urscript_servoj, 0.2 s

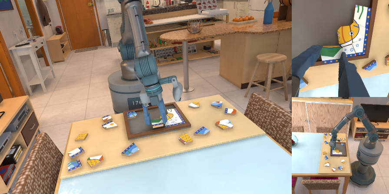R joints 0 32 112 18 33 5, 550 47 803, 6 17 -98, 34 92 18, 55. Torso joints 81. Base. Camera 1309 -118 1295, -89 12 -43, 19 98 -11
servoj([-0.0073, 0.5641, 1.9513, 0.3199, 0.5817, 0.0959])
rq_move(99)
set_torso([0.081])
set_base([0.000, 0.000, 0.0000])

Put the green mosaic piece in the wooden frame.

servoj([-0.0070, 0.5653, 1.9524, 0.3211, 0.5865, 0.0867])
rq_move(112)
set_base([0.000, 0.000, 0.0001])
